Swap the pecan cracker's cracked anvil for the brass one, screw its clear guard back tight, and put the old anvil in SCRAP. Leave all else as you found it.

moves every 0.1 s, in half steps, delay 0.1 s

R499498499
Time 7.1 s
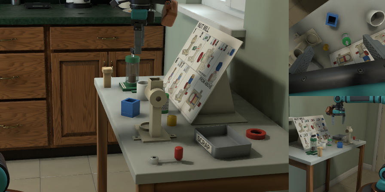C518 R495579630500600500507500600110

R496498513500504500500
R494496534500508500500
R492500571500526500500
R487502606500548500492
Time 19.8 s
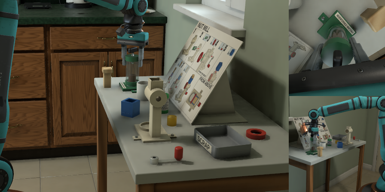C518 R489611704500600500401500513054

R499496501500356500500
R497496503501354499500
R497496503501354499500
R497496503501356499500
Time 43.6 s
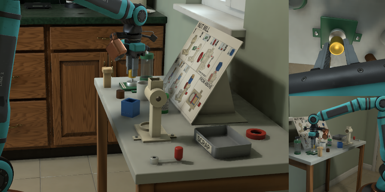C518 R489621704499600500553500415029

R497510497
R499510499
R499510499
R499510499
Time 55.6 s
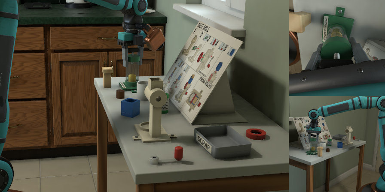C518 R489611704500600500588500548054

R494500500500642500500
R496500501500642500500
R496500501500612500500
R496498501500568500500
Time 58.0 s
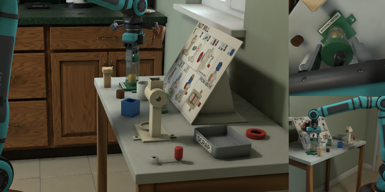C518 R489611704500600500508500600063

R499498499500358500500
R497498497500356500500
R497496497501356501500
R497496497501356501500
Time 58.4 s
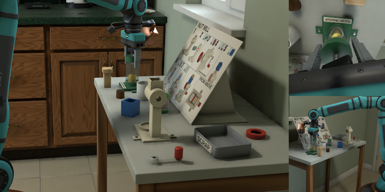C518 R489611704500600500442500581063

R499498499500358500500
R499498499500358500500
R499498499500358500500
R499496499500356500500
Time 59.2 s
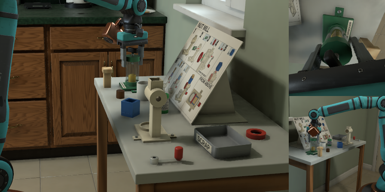C518 R489611704500600500428501431063

R499498499499358501500
R497496500500358500500
R499496499500358500500
R499496499500356500500
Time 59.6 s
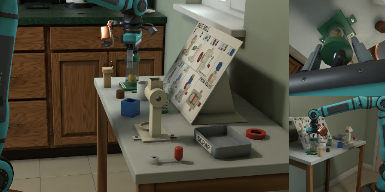C518 R489611704500600500490500401063

R499498499500376500500
R499498499500420500500
R497498500500462500483
hold
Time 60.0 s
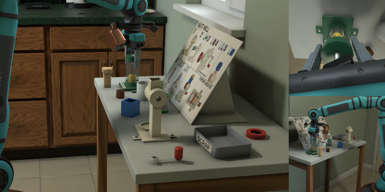C518 R489611704500600500551501414063

hold
hold
R497496500500520500500
R497496500500562500500
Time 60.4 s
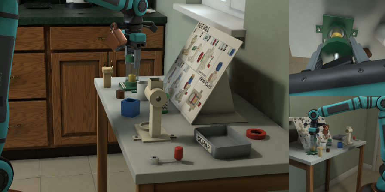C518 R489611704500600500552500414054

R497498500499606499500
R497498500500632500500
R496498499500642500500
R496498499500644500500
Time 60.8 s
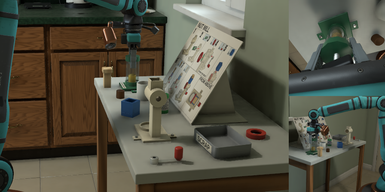C518 R489611704500600500491500400054

R496498499500646500500
R496498499500646500500
R496498499500646500500
R496498499500644500500
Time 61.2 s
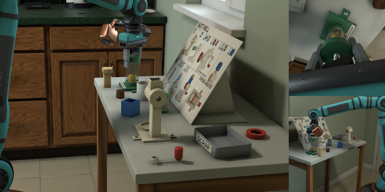C518 R489611704500600500429500430054

R496498499500644500500
R496498499500644500500
R496498499500646500500
R496498499500646500500
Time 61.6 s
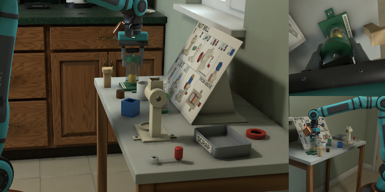C518 R489611704500600500400500502054

R496498499500646500500
R496498499500644500500
R496498499500644500500
R496498499500644500500
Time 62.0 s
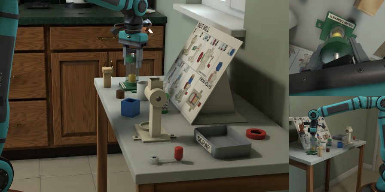C518 R489611704500600500440500580054

R496498499500646500500
R496498499500646500500
R496498499500646500500
R496498499500646500500
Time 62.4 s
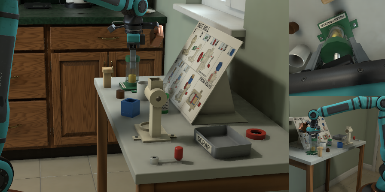C518 R489612704500600500517500599054

R494498500500644500500
R494498500500644500500
R494498500500644500500
R494498500500646500500
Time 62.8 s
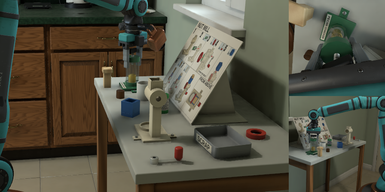C518 R489612704500600500583500556054

R496498499500646500500
R496498499500646500500
R496498499500642500500
R496498499500608500500
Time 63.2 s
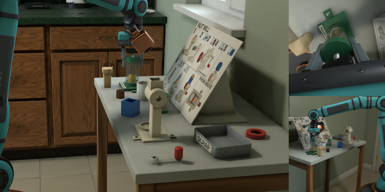C518 R489612704500600500599500489054

R497496500500564500500
hold
hold
R497496500500504500500
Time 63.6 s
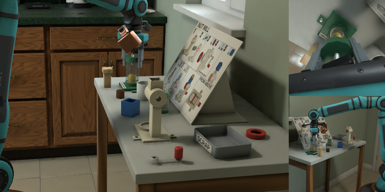C518 R489612704500600500589500454054

hold
hold
hold
R499498499500500500500
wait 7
R499498499500500500510
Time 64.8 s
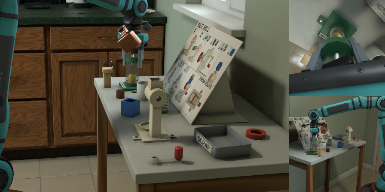C518 R489612704500600500588500453054

R499498499500500500509
R499496499500496500500
R496496499500462500500
R496496499500420500500
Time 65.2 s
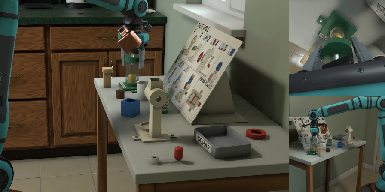C518 R489612704500600500589500454063

R496496499500382500500
R497496500500366500500
R497496500501362499500
R499496499501362499500
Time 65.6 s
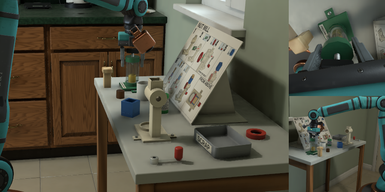C518 R489612704499600500599501514063

R497496497501360499500
R497498497501366499500
R499498499501400499500
R499498499501442499483
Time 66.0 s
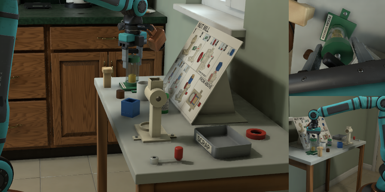C518 R489612704500600500555500583063

hold
hold
hold
R497496497500506500500
R497496497500538500500
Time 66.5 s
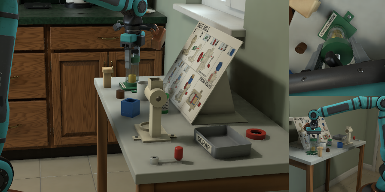C518 R489612704500600500547500588054

R497498497500580500500
R497498497500614500500
R497498497500628500500
R497498497500620500500
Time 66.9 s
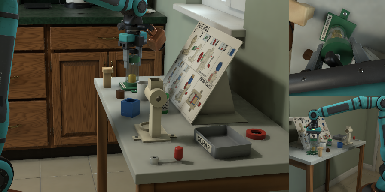C518 R489612704500600500579500561054

R497498497500606500500
R497496497500584500500
R497496497500568500500
R497496497500550500500
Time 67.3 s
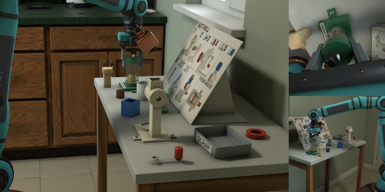C518 R489612704500600500599500514054

R497496497500538500500
R497496497500524500500
R496496496500514500500
hold
